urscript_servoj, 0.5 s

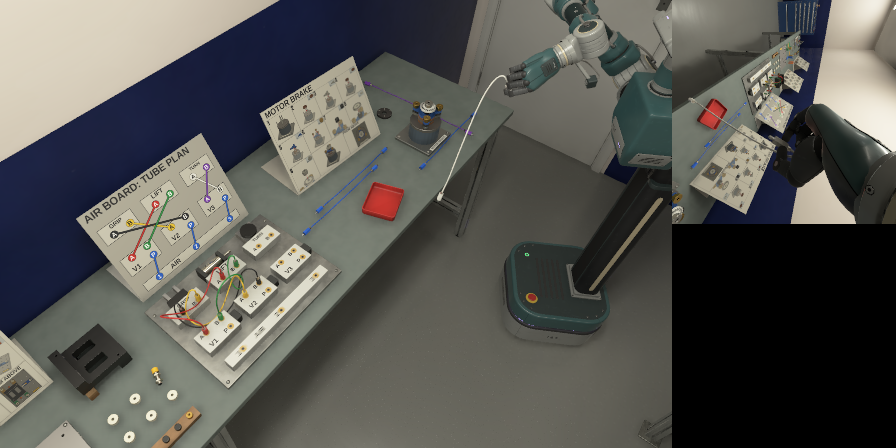R joints 126 14 -82 102 70 -80 12, 503 121 1272, 70 -33 -63, 43 90 1, 2, tips 19 34 106, 18 56 108, 7 45 62, -10 43 56, -22 42 51. Torso joints 655. Base. Camera 791 1278 2100, 8 -61 -79, -99 -14 0
servoj([2.1986, 0.2456, -1.4309, 1.7864, 1.2245, -1.4040, 0.2143])
rq_move(251)
set_thumb([0.019, 0.034, 0.106])
set_index([0.018, 0.056, 0.108])
set_middle([0.007, 0.045, 0.062])
set_ring([-0.010, 0.043, 0.056])
set_little([-0.022, 0.042, 0.051])
set_torso([0.655])
set_base([0.000, 0.000, 0.0000])

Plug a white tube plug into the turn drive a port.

servoj([2.1985, 0.2447, -1.4312, 1.7853, 1.2242, -1.4038, 0.2140])
rq_move(255)
set_thumb([0.018, 0.038, 0.104])
set_index([0.020, 0.049, 0.103])
set_little([-0.021, 0.041, 0.052])
set_base([0.001, 0.001, 0.0001])
